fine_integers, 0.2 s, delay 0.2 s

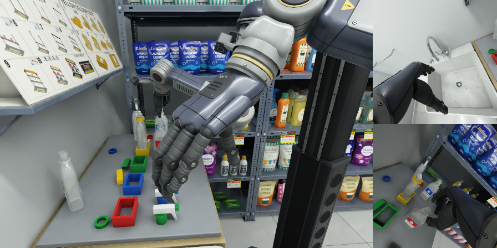R 395 -423 290, -2 -11 -99, -24 -96 11, 43, tips 15 18 124, 24 75 125, 6 76 125, -10 40 66, -21 39 59. L 518 198 399, 0 0 -100, -100 0 0, 96, tips 15 12 123, 21 -106 124, 4 -106 125, -13 -107 122, -28 -104 102. Base. Camera 637 416 563, -38 -85 -36, -91 41 -1
39468,-42306,28979,30080,-3658,-177,4297,1540,1754,12448,2397,7530,12526,643,7573,12482,-1025,4046,6638,-2111,3895,5934,51778,19752,39868,22192,-22200,-1,9600,1508,1200,12309,2107,-10566,12423,401,-10619,12530,-1251,-10690,12154,-2811,-10438,10221,0,0,0

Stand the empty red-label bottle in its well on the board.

38687,-43738,27222,30475,-6950,-14,4288,1548,1738,12448,2394,7536,12523,640,7579,12478,-1028,4046,6632,-2075,3898,5950,51783,19741,39869,22198,-22207,-27,9600,1508,1200,12309,2107,-10566,12423,401,-10619,12530,-1251,-10691,12154,-2811,-10438,10221,5,-11,-1
